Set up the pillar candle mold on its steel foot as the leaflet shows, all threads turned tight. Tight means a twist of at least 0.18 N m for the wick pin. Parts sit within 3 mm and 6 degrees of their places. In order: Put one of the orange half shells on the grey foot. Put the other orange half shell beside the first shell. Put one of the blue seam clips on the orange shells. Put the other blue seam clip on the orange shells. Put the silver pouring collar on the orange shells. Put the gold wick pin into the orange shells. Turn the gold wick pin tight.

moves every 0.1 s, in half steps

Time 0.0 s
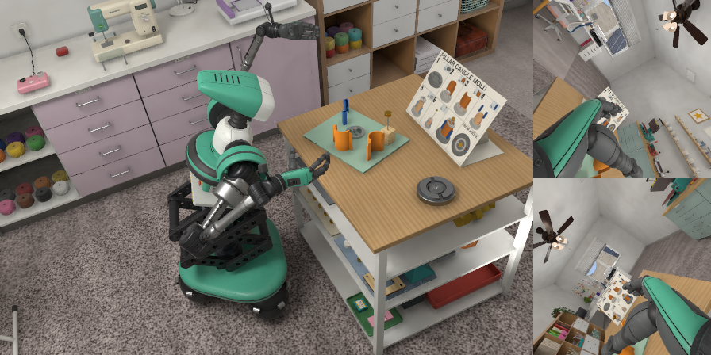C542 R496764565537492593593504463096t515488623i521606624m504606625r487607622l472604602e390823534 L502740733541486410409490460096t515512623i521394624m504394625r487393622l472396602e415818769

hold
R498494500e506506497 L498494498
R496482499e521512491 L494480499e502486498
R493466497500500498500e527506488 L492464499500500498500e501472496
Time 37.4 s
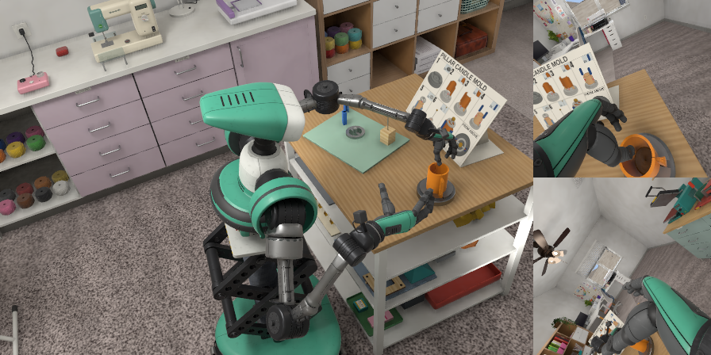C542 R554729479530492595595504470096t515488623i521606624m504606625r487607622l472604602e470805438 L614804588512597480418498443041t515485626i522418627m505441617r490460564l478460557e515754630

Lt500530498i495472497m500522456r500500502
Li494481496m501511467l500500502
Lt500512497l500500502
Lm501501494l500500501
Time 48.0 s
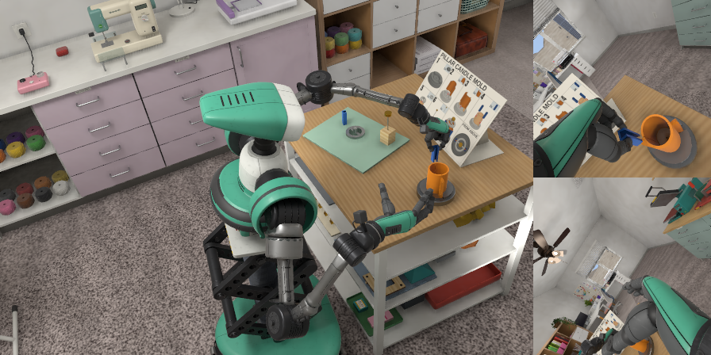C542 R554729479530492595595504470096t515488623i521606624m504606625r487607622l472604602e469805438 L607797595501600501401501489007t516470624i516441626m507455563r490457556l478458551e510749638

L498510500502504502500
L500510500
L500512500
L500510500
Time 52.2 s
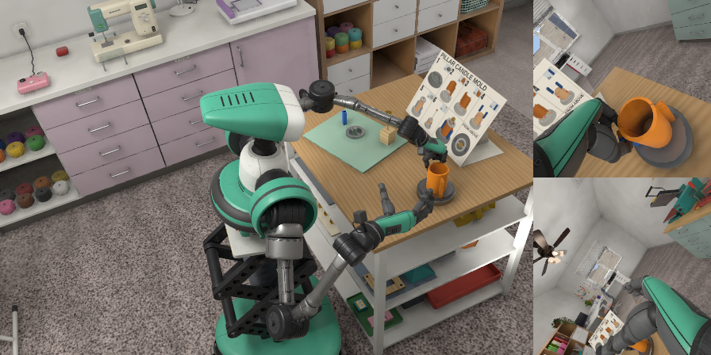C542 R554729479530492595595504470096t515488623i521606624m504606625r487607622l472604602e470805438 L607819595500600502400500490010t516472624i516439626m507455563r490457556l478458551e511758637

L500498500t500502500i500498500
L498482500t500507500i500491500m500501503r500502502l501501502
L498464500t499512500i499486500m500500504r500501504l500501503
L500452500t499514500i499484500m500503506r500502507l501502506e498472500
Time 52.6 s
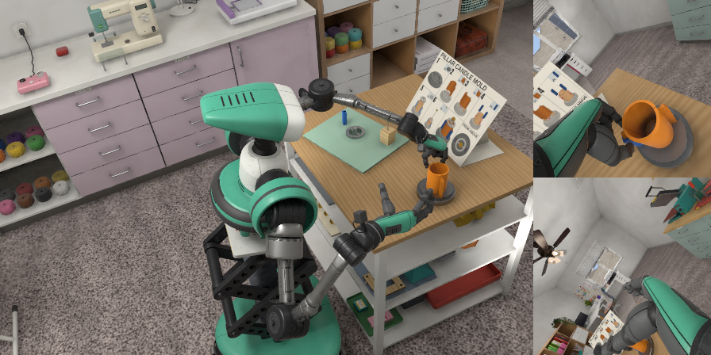C542 R554729479530492595595504470096t515488623i521606624m504606625r487607622l472604602e470805438 L607814595500600502400501490023t515480624i516428626m507456566r490458559l478459553e511757638

L497450505t499508500m500501507l500501504
L480458529t500503500m500500506r500500504
L464472558500502500500m500499505r500500502l500500502
L451482576501514494500r500500502
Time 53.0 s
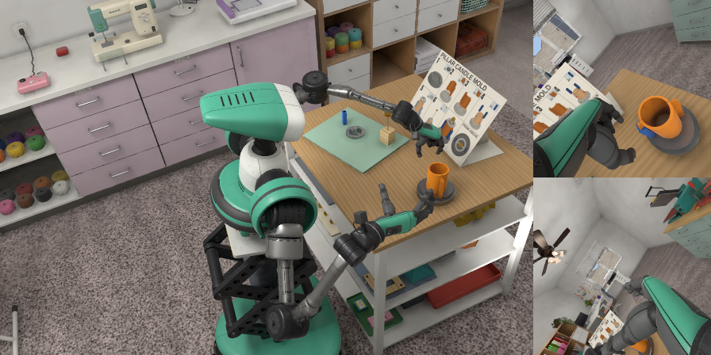C542 R554729479530492595595504470096t515488623i521606624m504606625r487607622l472604602e469805438 L602806603502600502400502492032t515486624i515421626m507457573r490459564l478460557e506752644

L442492583504526487500
L438496588510538482500r500500502l501500501e404504591
L436500588512544482500e399506580
L436502588512544484500r500501501l501500501e393512568
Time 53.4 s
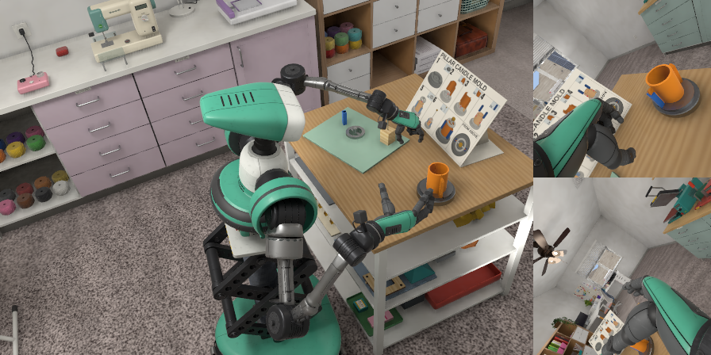C542 R554729479530492595595504470096t515488623i521606624m504606625r487607622l472604602e470805438 L589805622516598507403514521032t515486624i515421626m507457574r490459566l479460558e486753663

L436502590510542488500l500501501e397510554
L437504592511540490500e403510541
L439506592511540492500
L440508590512538496500
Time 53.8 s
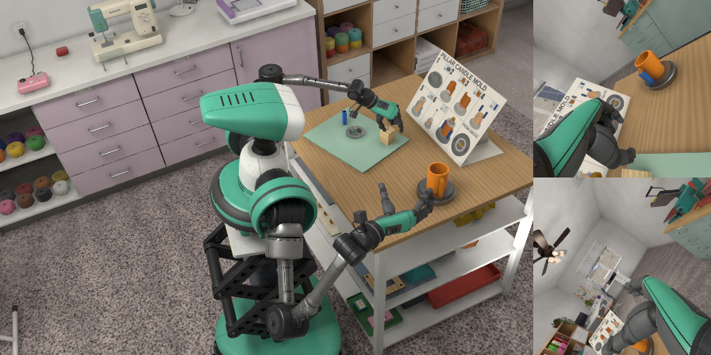C542 R553729479530492595595504470096t515488623i521606624m504606625r487607622l472604602e470805438 L575806642526596510415518550032t515486624i515421626m507457574r490460566l478461559e465756673

L440508590510538499500
L441506592510538499500
L441508594510538501500
L441510592510538503500
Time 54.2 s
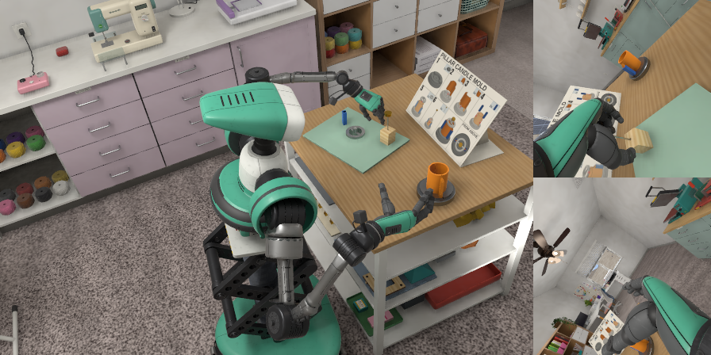C542 R553729479530492595595504470096t515488623i521606624m504606625r487607622l472604602e470805438 L562808662530595510432514572032t515486624i515421626m507457574r490460566l478461559e451759675

L441510592509540505500
L441510592509542509500
L441512592510542511500
L443514593508546513500e536496499
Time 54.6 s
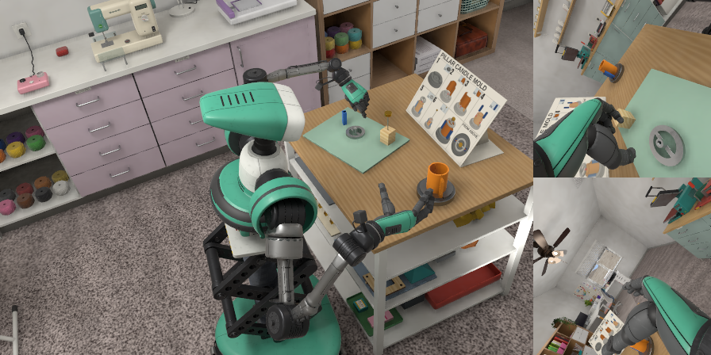C542 R553729479530492595595504470096t515488623i521606624m504606625r487607622l472604602e470805438 L549810681528596508457505590032t515486624i515421626m507457574r490460566l478461559e449760675

L445516591506548515500e554494496
L451514580504542514500
L458518569502530512500
L469520549501516508500
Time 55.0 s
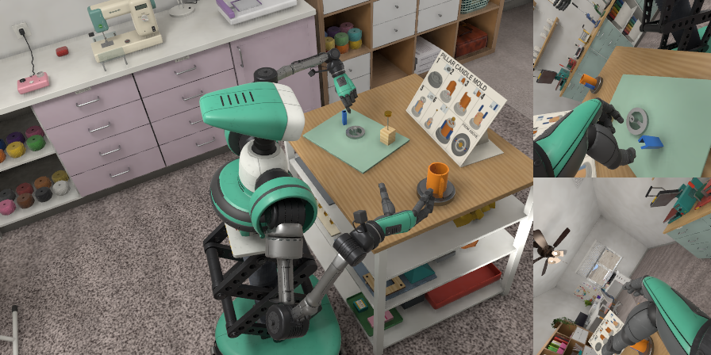C542 R554729479530492595595504470096t515488623i521606624m504606625r487607622l472604602e469804438 L538814698522597503483500599032t515486624i515421626m507457574r490460566l478461559e459759674

L478518531
L488512516
L497504505500500502500
hold
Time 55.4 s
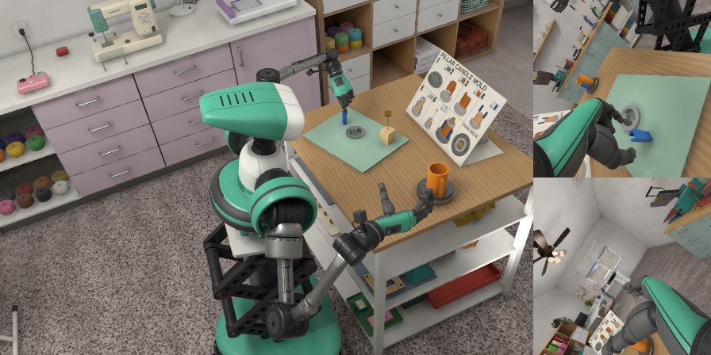C542 R553729479530492595595504470096t515488623i521606624m504606625r487607622l472604602e469804438 L536816701521598503484500599032t515486624i515421626m507457574r490460566l478461559e462760674

hold
L500518502t500497500i500503500
L500536502t500495500i500505500
L500538502t500495500i500505500
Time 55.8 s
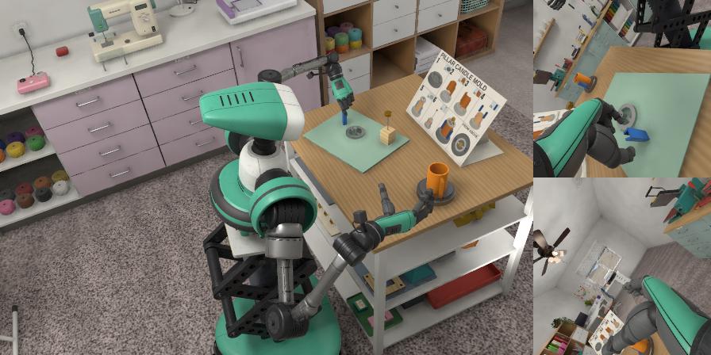C542 R553729479530492595595504470096t515488623i521606624m504606625r487607622l472604602e469804438 L536821701521598504484500599027t515483624i515424626m507457574r490460566l478461559e463762673

L502530500t500495500i500507500
L500518500t500496500i500507500
L500504500t500496500i500507500
Lt500496500i500507500
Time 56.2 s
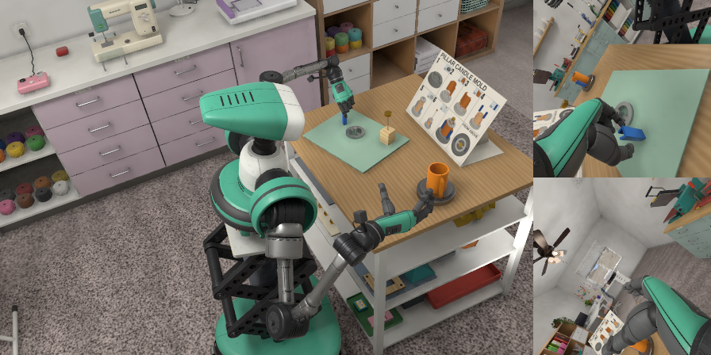C542 R554729479530492595595504470096t515488623i521606624m504606625r487607622l472604602e469804438 L536824701521598504484500599019t515478625i515432626m507457574r490460566l478461559e463763673

Lt500496500i500507500
Lt500495500i500507500
Lt500495500i501508500
Lt500495500i501508500
